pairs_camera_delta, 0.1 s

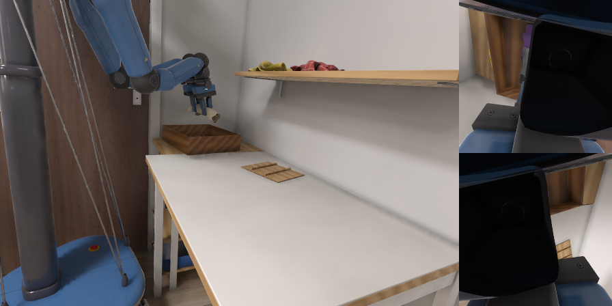R -104 -190 1239, 11 92 37, 85 -28 45, 19. L -163 -221 1332, 10 92 37, -85 28 -45, 17. Base. Camera 336, 8 -96 -25

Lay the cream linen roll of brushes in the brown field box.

R: position x=+5 y=-11 z=+27 rotation rx=+0.7 ry=-0.7 rz=-1.0 grip=-2 | L: position x=+4 y=-10 z=+27 rotation rx=+0.6 ry=-0.5 rz=-1.7 grip=-2 | base forward=+0 left=+0 turn_left=+0.0
